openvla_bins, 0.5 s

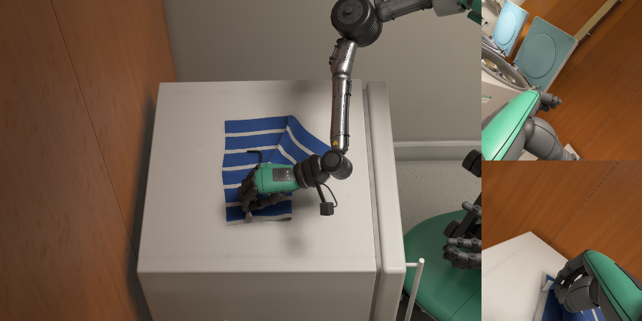R 23 101 1778, -44 54 71, -90 -25 -37, 0, tips 16 45 121, 21 57 125, 4 55 124, -12 52 122, -28 54 109. L 406 120 1482, -89 -34 29, 44 -55 71, 96, tips 15 12 123, 21 -106 124, 4 -106 125, -13 -107 122, -28 -104 102. Camera 1518, -6 -59 -80

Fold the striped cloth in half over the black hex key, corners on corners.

124 126 125 128 128 128 74 126 103 134 128 145 131 128 141 130 128 141 128 128 139 128 128 128 128 128 128 128 255 128 128 128 128 128 128 128 128 128 128 128 128 128 128 128
